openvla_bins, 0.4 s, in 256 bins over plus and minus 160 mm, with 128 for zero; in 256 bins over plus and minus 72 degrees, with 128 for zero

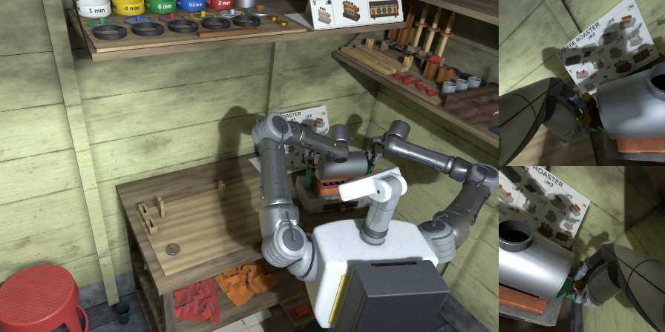R 551 -31 1796, -7 82 57, -7 -58 81, 18, tips 15 30 134, 26 63 136, 7 66 136, -11 44 64. L 276 -8 1730, -7 82 58, 59 50 -64, 19, tips 15 -32 134, 26 -66 135, 7 -67 135, -11 -45 62. Base. Camera 1202, 7 -81 -58

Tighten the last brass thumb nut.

128 128 128 123 189 172 7 128 129 128 127 127 127 128 127 127 128 129 126 129 128 128 123 190 172 9 128 128 128 128 128 128 128 129 128 128 127 127 128 128 128
